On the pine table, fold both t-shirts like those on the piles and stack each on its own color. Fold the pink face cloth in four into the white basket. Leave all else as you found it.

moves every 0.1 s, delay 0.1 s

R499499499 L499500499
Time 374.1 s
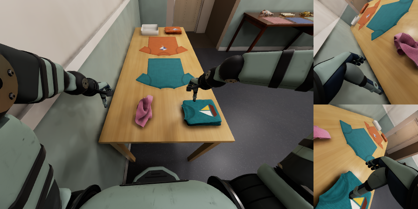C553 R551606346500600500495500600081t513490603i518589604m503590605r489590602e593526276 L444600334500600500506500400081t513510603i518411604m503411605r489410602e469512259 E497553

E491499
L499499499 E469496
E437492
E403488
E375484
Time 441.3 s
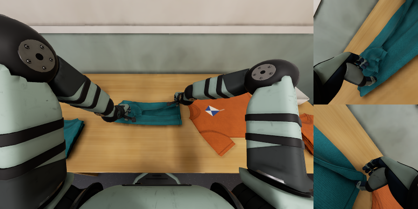C553 R537644362500600508501492600037t512514604i517564605m504564605r490564602e571546300 L461635332500600501499501400036t513486605i518437605m503436605r489436602e455522283 E500552

hold
hold
hold
R499499500498500500500
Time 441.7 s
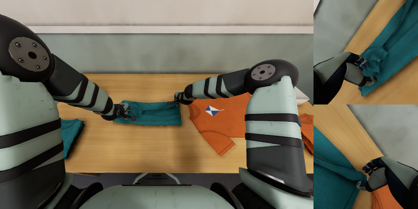C553 R538644362500600507501493600037t512514604i517564605m504564605r490564602e571546300 L461635332500600500499500400036t513485605i518437605m503436605r489436602e454521283 E500552

R498499502495500500500
R496499503491499499500
R495499504488499499500
R496499503486500500500
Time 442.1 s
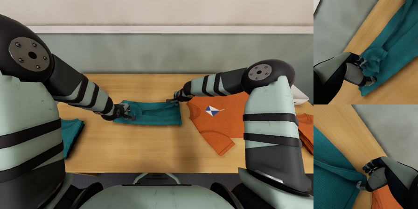C553 R536644364500600495500505600037t512514604i517564605m504564605r490564602e569546301 L460635332500600500499500400036t513485605i518437605m503436605r489436602e454521283 E500552

R497499502486500500500
R498498497488500500500
R499497491491500500500
R500497484493500500500
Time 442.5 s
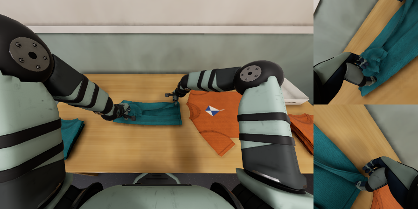C553 R535643362500597478500522597037t512514604i517564605m504564605r490564602e566547301 L461635332500600500499500400036t513485605i518437605m503436605r489436602e454521282 E500552

R501497479495500500500
R500498477497500500500
R500500478
R500501479e508497497
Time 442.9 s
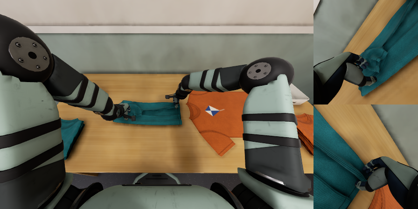C553 R535643354500596473500527596037t512514604i517564605m504564605r490564602e568544300 L461635332500600500499500400036t513485605i518437605m503436605r489436602e454521283 E500552

R500501479e508498497
R500501478
R500501478
R500500480
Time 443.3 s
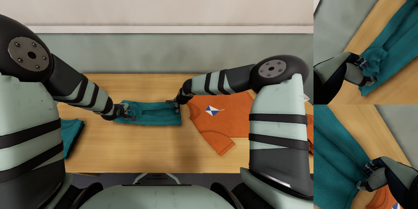C553 R535644344500596473500527596037t512514604i517564605m504564605r490564602e571542298 L460635332500600500499500400036t513485605i518437605m503436605r489436602e454521282 E500552

R500498483502500500500
R499493487505500500500
R499488490506500500500
R498482493507500500500
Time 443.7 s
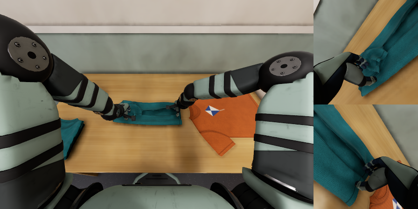C553 R535640339500598479500521598037t512514604i517564605m504564605r490564602e573538295 L461635332500600500499500400036t513485605i518437605m503436605r489436602e454521282 E500552

R498480494506500500500
R498482496505500500500
R499486497503500500500
R499492499
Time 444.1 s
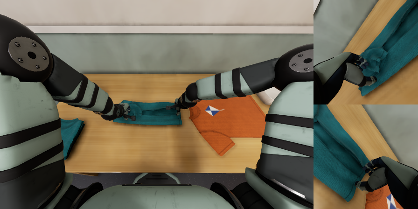C553 R534634339500599486500514599037t512514604i517564605m504564605r490564602e574533292 L461635332500600500499500400036t513485605i518437605m503436605r489436602e454521283 E500552

hold
hold
hold
R500499498501497500500t500502500i500499500m500499500r500498500 L503498501500502500500t500498500i500501500m500502500r500502500
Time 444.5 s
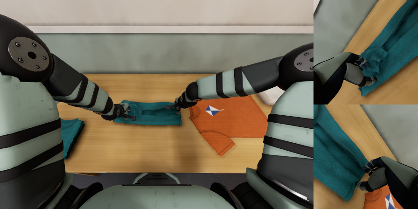C553 R534633339500599486500514599037t512514604i517564605m504564605r490564602e574533291 L461635332500600500499500400036t513485605i518437605m503436605r489436602e454521283 E500552

R501499497501494500500t500504500i500498500 L506496505500505500500t500495499m500501500
R501498496502490500500t501516497i500492499m500496499 L510494509501509500500t500490498i500505499m500503499
R502498495502487500500t500501500i500499500m500498500 L514493513501513500500t500498500i500500501m500501500
R502497494502484501500t501510498i500494499m500497500 L517494515500515500500t500502500i500500501
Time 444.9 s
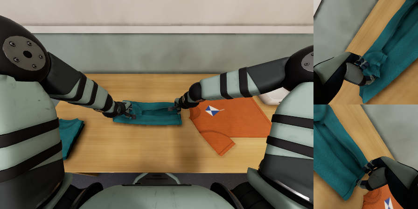C553 R535633337502599488484512598025t513523603i517559605m504561604r490562602e577533290 L465632337500600500484500401028t513479604i518439605m503439605r489438602e453521283 E500552

R502497494502483501500t500493502i500503501m500500501 L519494516500516500500
R502498494502482501500t500495501 L521494516500516500500
R501499494502482501500 L523494515500517499500i500500499
R501498494503482501500e523509495 L524495514500517499500
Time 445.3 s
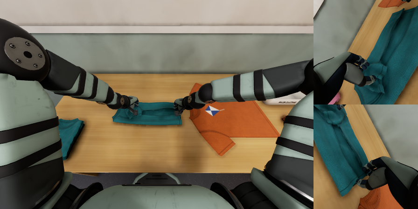C553 R535632336503600491462509592030t513519604i517561606m504561605r490562602e586534287 L473631343500600500464500407032t513483604i518438606m503439605r489438602e451523285 E500552

R501499494503482501500e522510495 L525496514500517500500
R501499494502482501500t500499500 L525497513500517500500
R501499494502482501500 L526497511500517500500
R501499495502482501500 L527498510501516499500
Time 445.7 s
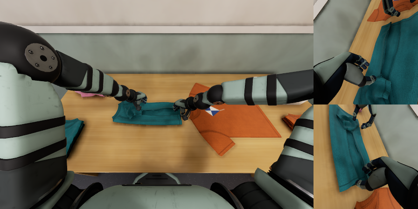C553 R536632333503600496437505578031t513517604i517561606m504561605r490562602e594537284 L485629349500600500440500420032t513483604i518438605m503439605r489438602e452527288 E500552

R501499495502482501500 L528498510501517499500
R501499495502482501500 L529499509500517500500
R500500495501483501500 L531500508500517500500
R500501495501482501500 L534501507500518499500
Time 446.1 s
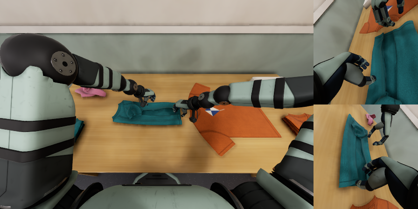C553 R536632332502600499419503559032t513517604i517561606m504561605r490562602e598539283 L498629353500600500422500437032t513483604i518438605m503439605r489438602e455532293 E500552

R500501496500482501500 L536502507500518499500
R500502496500483501500 L538503507500518500500
R499502496500483501500 L540504506500518500500
R499503495501482501500 L540505505500518499500
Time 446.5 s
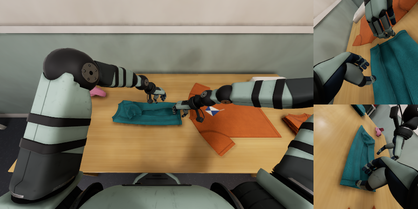C553 R536633330501600499408501540032t513517604i517561606m504561605r490562602e599541283 L512631356500600500410500457032t513483604i518438605m503439605r489438602e462541298 E500552

R500504496501482501500 L539505505500518499500
R500505496500482500500 L537506505501518499500
R499506497500483500500 L535508504501517499500
R498509497500485501500 L530512502500515499500
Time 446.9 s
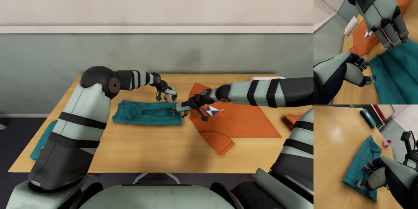C553 R536636329500600500401500512032t513517604i517561606m504561605r490562602e597543286 L529634359500600500401500484032t513483604i518438605m503439605r489438602e469555303 E500552

R499513497500487501500 L525515502500513500500
R499514498500491500500 L518516501501509500500
R500512499501495499500 L510513500501505499500
R499507498 L504507499500502499500
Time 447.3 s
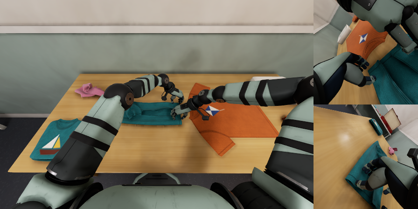C553 R536642329500600500400500501032t513517604i517561606m504561605r490562602e595546289 L536641360501600500400501496032t513483604i518438605m503439605r489438602e474570305 E500552

R499501498500499500500
R499499499
hold
hold
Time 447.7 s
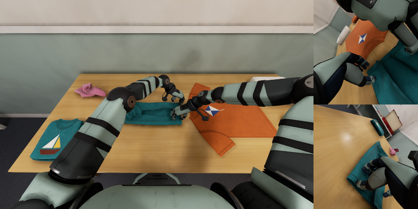C553 R536642329499600500400499500032t513517604i517561606m504561605r490562602e595546290 L536641360501600500400501496032t513483604i518438605m503439605r489438602e474571305 E500552

hold
L498499498
R498499499 L497499497
hold
hold
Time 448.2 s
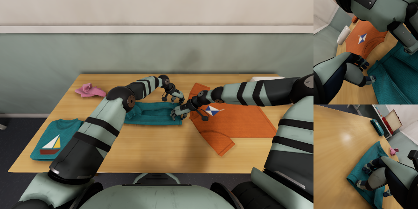C553 R536642329499600500400499500032t513517604i517561606m504561605r490562602e595546290 L536641360501600500400501496032t513483604i518438605m503439605r489438602e474571305 E500552

hold
R499502499 L499501499
R498506499 L498505498
R497509499 L497509498500501501500
R496510499 L497511498
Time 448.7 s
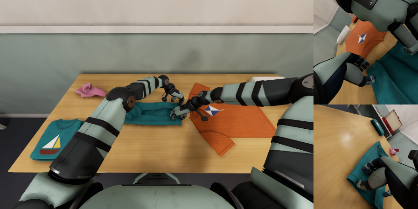C553 R536644329499600500400499500032t513517604i517561606m504561605r490562602e594548291 L536642360500600500400500496032t513483604i518438605m503439605r489438602e474572305 E500552

R496510499 L497511498
R496510499 L497510498501500500500
R497509499 L498508498
R498507499 L498507498
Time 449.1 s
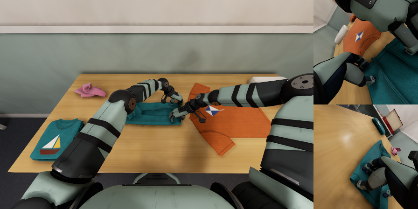C553 R534648329499600500400499500031t513517604i517561605m504561605r490562602e593550293 L535646360500600500400500497032t513483604i518438605m504439605r489438602e474575305 E500552

R500506499500501499500m500502500 L498506498
R500504499i501502500m499502500 Lt499500501i500500501
Rt500501500i501503500 L498505498
R500503499m499502501 Lm500499501
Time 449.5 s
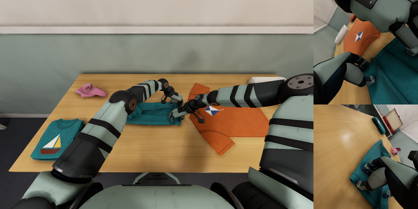C553 R534648330500600501400500501032t512516604i518560605m503561605r490562602e593550294 L535647361500600501400500497032t513483604i517438605m503439605r489438602e474575306 E500552

Ri500503500m500502501 L498504498
Rt500502500i500503500m500502501
hold
Ri500503501m500502501 Lm500499500
Ri500503501 Li501500500
Lt500501499
Rm500502501
Rt500503500i500498500m500497500r500496500 Lt500495500i500504500m500503500r500504500
R500502499t500505500i500496500m500495500r500495500 L498504498t500496500i500506500m500504500r500505500
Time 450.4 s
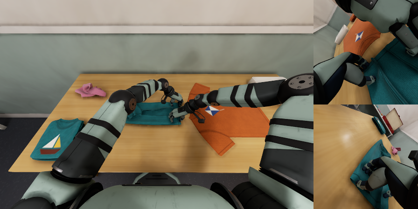C553 R534648329500600501400500501030t512518604i518560605m503560605r490561602e593550294 L535646360500600501400500497030t513482604i518439606m503439605r489440602e474575306 E500552

Ri500496500m500495500r500495500 Lt500496500m500504500r500505500
Rt500504500i500496500m500495500r500495500 Lt500495500i500506500m500504500r500505500
R500503499t500504500i500496500m500495500r500495500 Li500506500m500504501r500505500
Rt500504500i500496500m500495500r500495500 Lt500496500i500506500m500504501r500505500
